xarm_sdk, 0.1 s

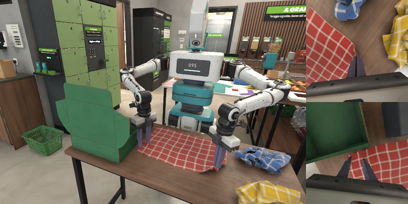R 531 -135 35, 0 0 -100, -92 40 0, 42. L 525 233 34, -1 0 -100, 70 72 -1, 3. Base. Camera 1186 205 558, -85 -38 -36, -42 91 2
right.set_servo_cartesian([531.4, -135.4, 34.8, 179.8, -0.2, -113.6])
right.set_gripper_position(278)
left.set_servo_cartesian([525.3, 232.9, 33.9, -179.6, -0.1, 136.0])
left.set_gripper_position(17)
base.move(0.0, 0.0, 0.0)

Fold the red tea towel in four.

right.set_servo_cartesian([531.2, -136.3, 35.8, 179.8, -0.2, -106.1])
right.set_gripper_position(344)
left.set_servo_cartesian([525.3, 232.9, 33.7, -179.7, -0.1, 136.0])
base.move(-0.2, 0.0, 0.0)
